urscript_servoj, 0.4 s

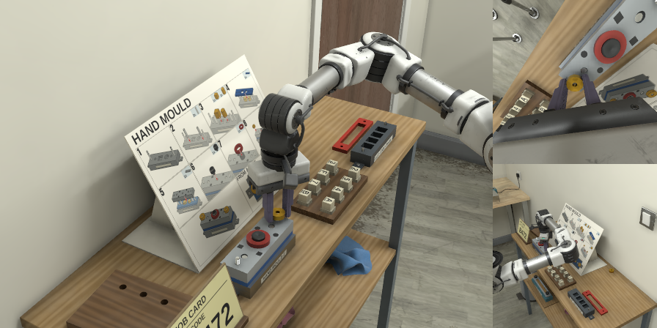R joints 16 102 -84 110 -77 92 -57, 595 296 79, 0 0 -100, 48 88 0, 29. Torso joints 604. Camera 8 1189 894, 50 -67 -55, -81 -59 -1
servoj([0.2849, 1.7804, -1.4619, 1.9146, -1.3398, 1.6011, -0.9960])
rq_move(189)
set_torso([0.604])

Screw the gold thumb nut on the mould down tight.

servoj([0.2881, 1.8632, -1.5190, 1.9128, -1.2800, 1.5243, -0.1063])
rq_move(202)
